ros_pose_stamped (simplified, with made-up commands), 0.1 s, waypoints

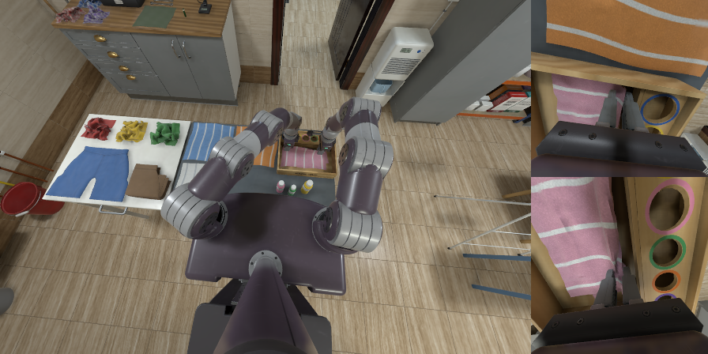R 514 -250 849, -1 0 -100, 100 1 -1, 15. L 519 -68 850, 0 0 -100, 100 0 0, 15. Base. Camera 0 4 1710, 36 4 -93, 9 -100 0
right_pose: {position: {x: 0.5140, y: -0.2504, z: 0.8486}, orientation: {x: -0.704, y: -0.710, z: 0.004, w: 0.002}}
right_gripper: {position: 0.0154}
left_pose: {position: {x: 0.5189, y: -0.0675, z: 0.8498}, orientation: {x: 0.706, y: 0.708, z: 0.003, w: 0.000}}
left_gripper: {position: 0.0153}
base: {forward: 0.0000, left: 0.0000, turn_left: 0.000}

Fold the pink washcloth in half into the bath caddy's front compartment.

right_pose: {position: {x: 0.5140, y: -0.2503, z: 0.8533}, orientation: {x: -0.703, y: -0.712, z: 0.003, w: -0.002}}
left_pose: {position: {x: 0.5191, y: -0.0677, z: 0.8546}, orientation: {x: 0.706, y: 0.708, z: -0.001, w: 0.001}}
base: {forward: 0.0004, left: 0.0008, turn_left: -0.001}
